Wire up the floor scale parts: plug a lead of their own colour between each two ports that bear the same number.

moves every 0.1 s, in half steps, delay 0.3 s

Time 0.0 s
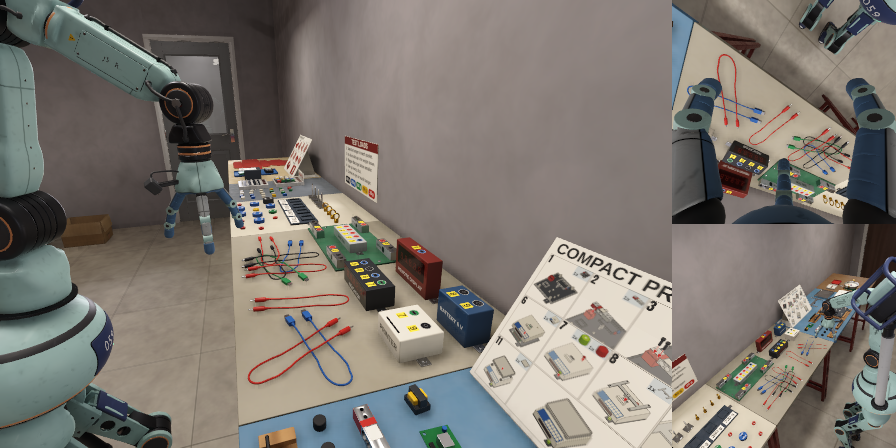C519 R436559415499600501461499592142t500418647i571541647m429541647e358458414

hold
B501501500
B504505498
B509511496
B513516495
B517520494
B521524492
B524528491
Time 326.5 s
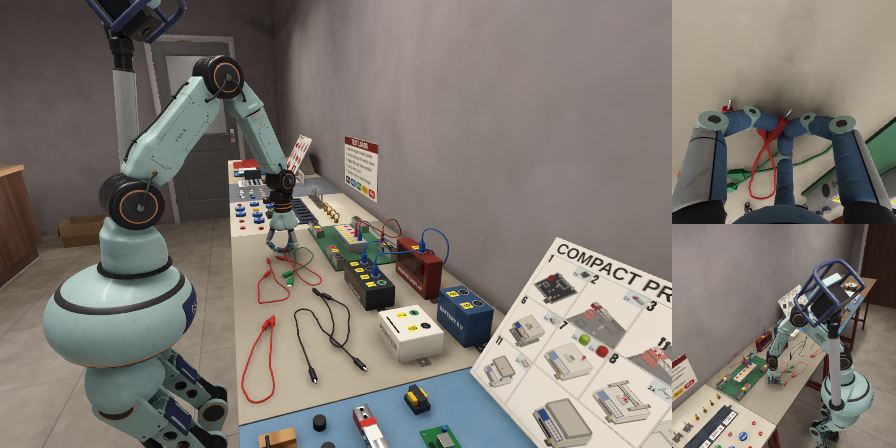C519 R458616526500600500597500523008t500484632i504506631m491507629e427481490

R485514573502494500500
R485526563502496500500
R491524537
R499518512
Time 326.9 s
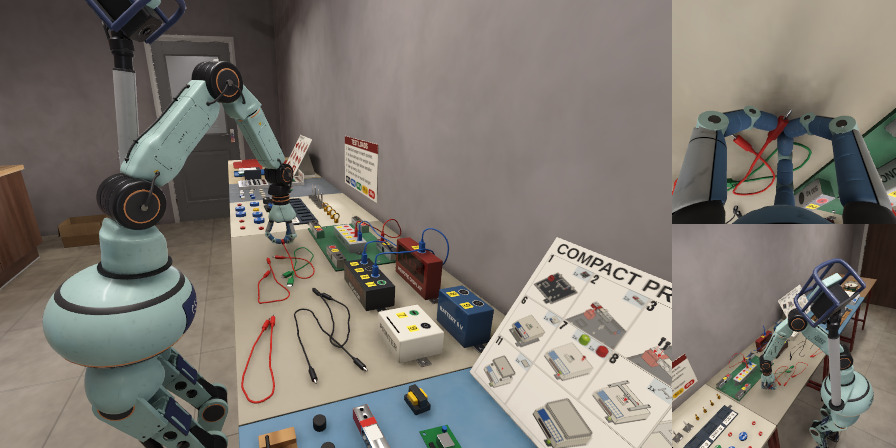C519 R454616542500600500596500528008t500484632i504506631m491507629e425485498

R500510500
hold
hold
hold
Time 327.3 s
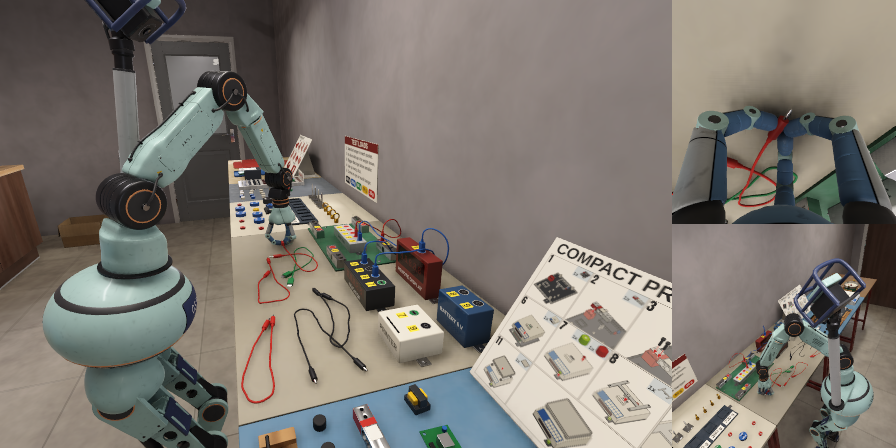C519 R453621547500600500596500528008t500484632i504506631m491507629e426488502

hold
hold
Rt500506497i495494496
Rt500503498i498497498m501499499
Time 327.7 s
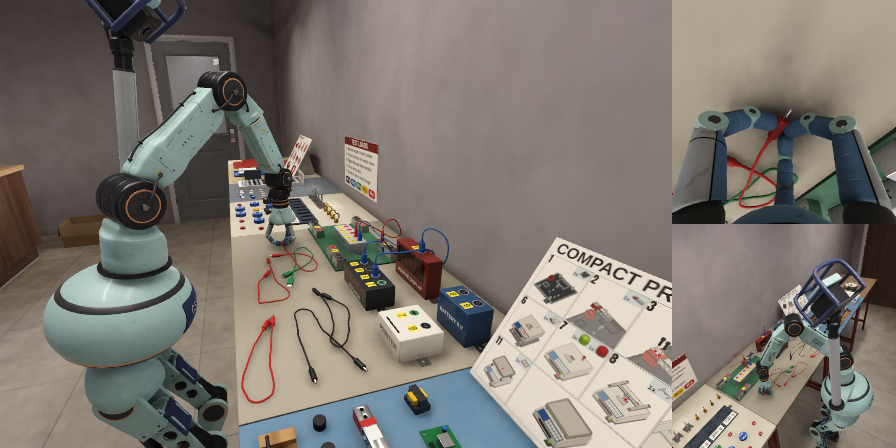C519 R453621547500600500596500528008t500484632i504506631m491507629e426488502

Rt500499500i501500500m499500500
Rt500497500i503501500m498501500
Rt500496500i504502500m496502500
Rt500493499i514506500m491504501
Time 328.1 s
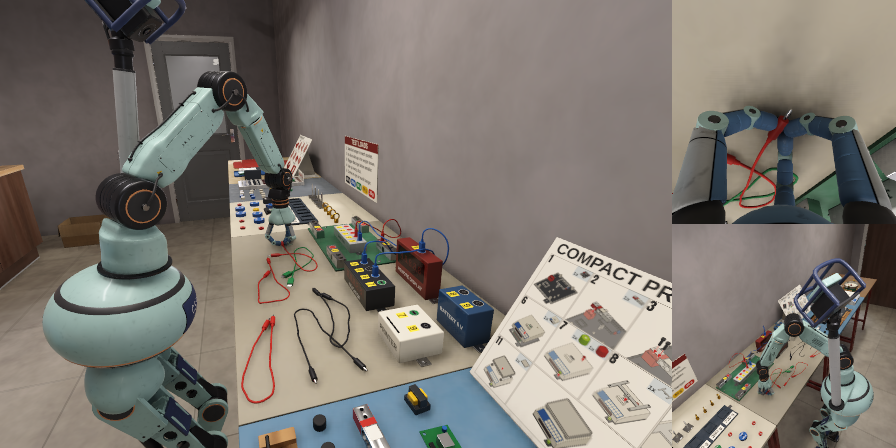C519 R453621547500600500596500528009t500483632i504507631m490507629e426488502

Rt500496500i513505501m493503502
Ri510503501m495502502
Rt500501501m498501502
Ri502500501m498500502
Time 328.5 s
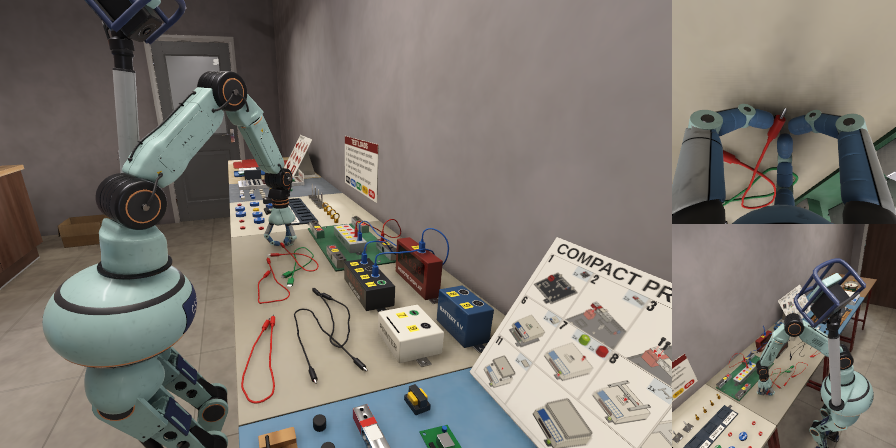C519 R453621547500600500596500528025t500476632i515511631m483511630e426488502

hold
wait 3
R500496500
R500488500
R500478500
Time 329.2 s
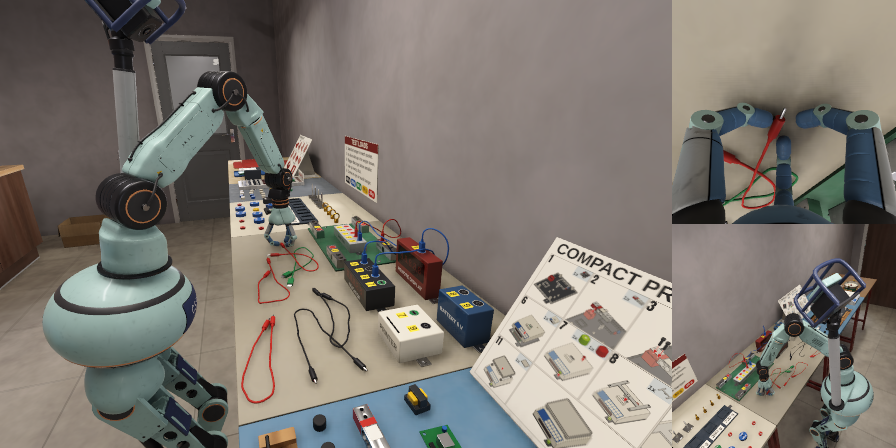C519 R453621547500600500596500528029t500477633i519512633m480511633e426488502

R500462500
R500446500
R500432500
R500426500
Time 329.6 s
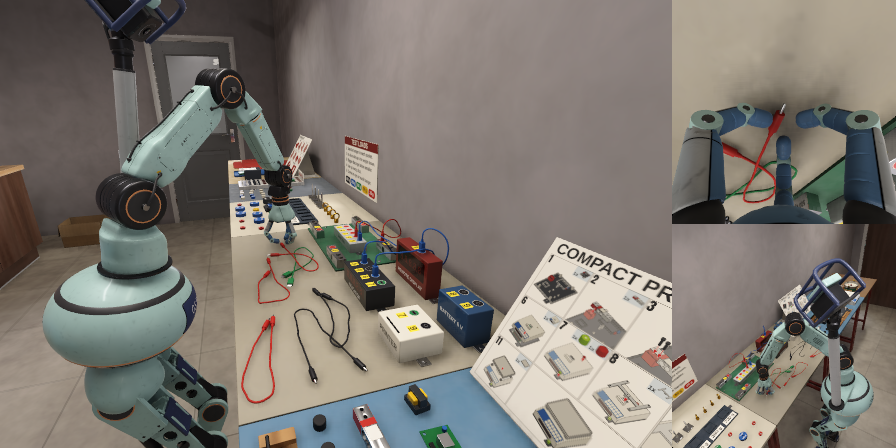C519 R453614547500600500596500528029t500477633i519512633m480511633e424485500

R500446500
R500478500
R502498502
hold
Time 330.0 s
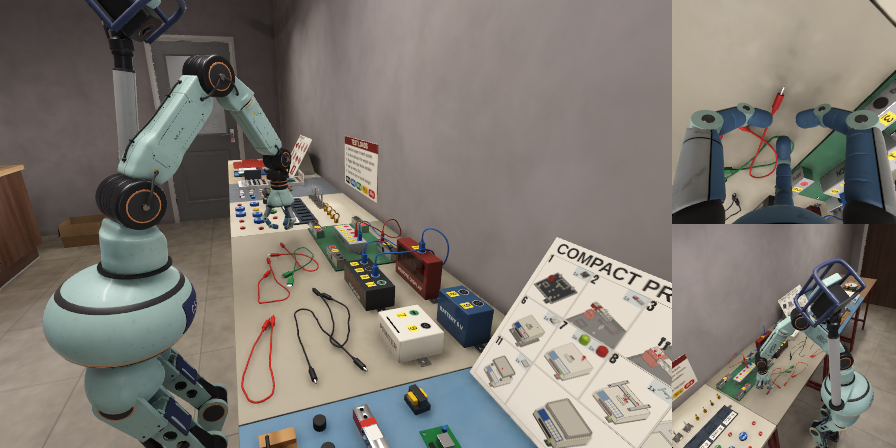C519 R452601547500600500596500529029t500477633i519512633m480511633e419478494

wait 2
Rt500499501i501500501m499501501
Rt500490508i509505508m491505508
Rt500472515i526515515m474515515
Rt500452513i542524513m459524513
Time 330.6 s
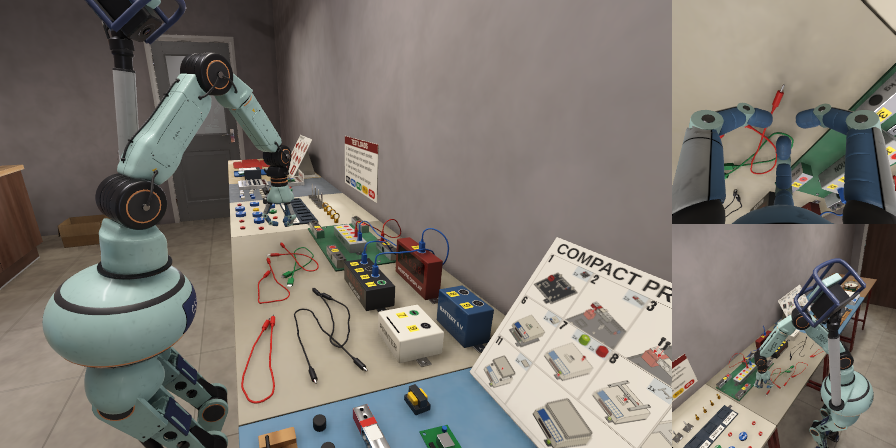C519 R453601547500600500596500528029t500477633i519512633m480511633e419478494

Rt500458506i540523506m460523506
Rt500469499i527515499m473516499
Rt500486497
hold
